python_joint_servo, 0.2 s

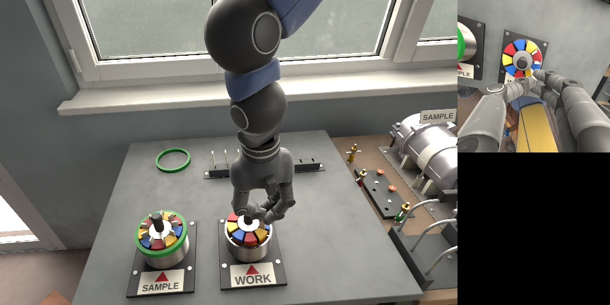R joints 98 24 -125 125 -67 -13 -66, 547 -120 149, 3 -12 -99, -30 -95 10, 0, tips 0 -6 175, 15 7 177, -15 3 176. Torso joints 848. Base. Camera 281 110 593, 67 -39 -63, -53 -85 -4
arm.servo_j([1.703, 0.424, -2.174, 2.185, -1.173, -0.224, -1.145])
arm.gripper.move(0.000)
arm.move_thumb(0.000, -0.006, 0.175)
arm.move_index(0.015, 0.007, 0.177)
arm.move_middle(-0.015, 0.003, 0.176)
torso.move(0.848)
base.move(0.000, 0.000, 0.000)

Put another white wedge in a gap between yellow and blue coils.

arm.servo_j([1.681, 0.415, -2.199, 2.165, -1.146, -0.255, -1.201])
arm.move_thumb(0.000, 0.011, 0.165)
arm.move_index(0.015, -0.012, 0.167)
arm.move_middle(-0.015, -0.009, 0.169)
